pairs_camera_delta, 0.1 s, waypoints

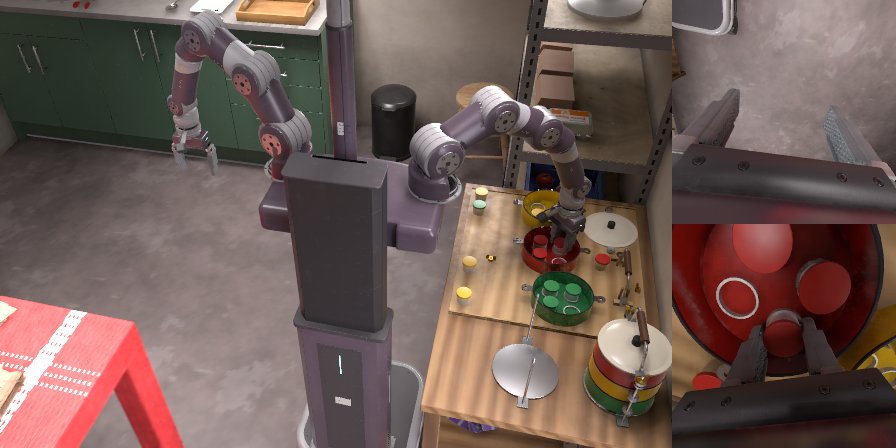R 670 57 1913, 6 74 67, -49 -56 67, 41. L -410 -168 1915, 5 75 66, -96 -14 23, 94. Base. Camera 1396, -5 -74 -67

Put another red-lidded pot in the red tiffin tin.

R: position x=+1 y=+0 z=+0 rotation rx=+0.2 ry=+0.0 rz=+0.1 grip=+6 | L: position x=+0 y=+0 z=+0 | base forward=+0 left=+0 turn_left=+0.0
